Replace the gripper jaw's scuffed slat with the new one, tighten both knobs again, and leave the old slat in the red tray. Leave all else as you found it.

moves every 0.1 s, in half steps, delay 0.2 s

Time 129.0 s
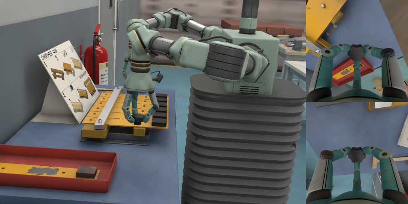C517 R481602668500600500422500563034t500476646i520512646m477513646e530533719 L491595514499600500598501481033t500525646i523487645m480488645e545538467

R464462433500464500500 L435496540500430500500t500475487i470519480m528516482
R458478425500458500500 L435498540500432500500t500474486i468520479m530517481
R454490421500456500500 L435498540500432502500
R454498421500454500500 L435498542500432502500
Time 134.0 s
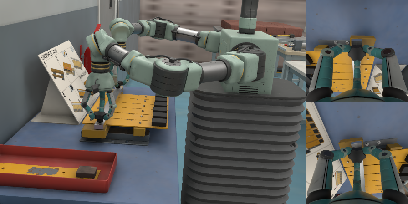C517 R465602642500600500570500428033t500476646i520512646m478513646e510546697 L460602533500600500408500461033t500524645i521487645m479489646e515557489

R502502500500644498500 L504498498500636500500m531514480
R502502500500644500500 L504498498500636500500e492528514
R500502500500636500500 L504498498500630500500
R500500500500600500500 L502498498498594500500
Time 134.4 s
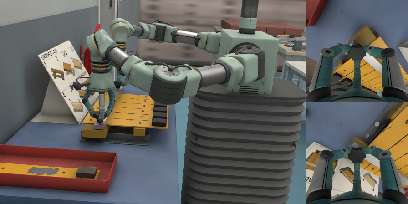C517 R465602642500600500497500400033t500476646i520512646m478513646e510550696 L461602533500600501407500537033t500525645i522488645m480489645e514563491

L502498498498552500500
R500500502500522500500
L502498498500504500500
Ri467482478m532479478
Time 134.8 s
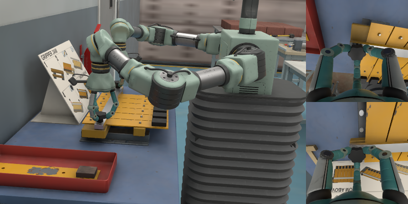C517 R465602642500600500440500420033t500476646i520511646m478513646e509554696 L461602533500600500443500582033t500525645i522488645m480489645e513566492

hold
hold
hold
Rt500521490i474486485m525483485 Lt500479490i477516486m524512487
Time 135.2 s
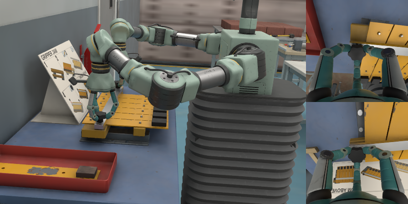C517 R465602642500600500438500422033t500476646i520512646m478513646e509554696 L461602533500600500445500584033t500525645i522488645m480489645e513566492

R500502502500498500500t500507497i490495496m509494496 Lt500493498i491506497m509504497
Rt500499500i501500500m499500500 Lt500501500i501500500m499500500
Rt500498500i501501500m498501500 L502498498498496500500t500502500i501499500m498499500
R502500502500496500500t500497500i502501500m498501500 L502498500500494500500t500502500i502499500m498498500
R502498502500492500500t500497500i503502500m497502500 L500494498500490500500t500503500i503498500m497498500
R502494502500484500500t500492500i508505500m494504500 L498490498500484500500t500506500i506496501m493495500
R502492502500468500500i508505500m495503500 L500490498500468500500t500507500
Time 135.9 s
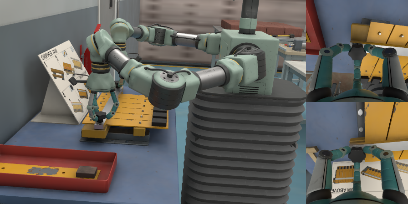C517 R465602642500600500439500421039t500473646i523513646m476514646e509554696 L461603533500600500444500583038t500528646i524487645m477488646e513566492

R502492502500446502500i505503500 L502492500500446500500t500504501m495496501
R502494502500412502500 L502494500500412500500
R504496500500384500500 L502496502498384500500
R502498500500366500500 L502496500498366500500
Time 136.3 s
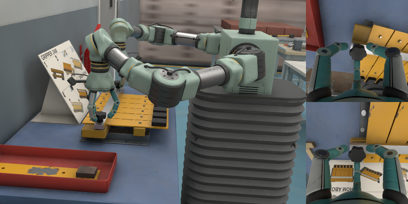C517 R465602642500600500451500413054t500465646i531518646m471517646e510553696 L460602532501600500432500573052t500535646i529484646m471483646e514564491

R502498502500358500500 L502496500498358500500
R502498502500356500500 L502496500500356502500
R504496502500356500500 L502496502500354502500
R504498500500356500500 L502496502500356502500
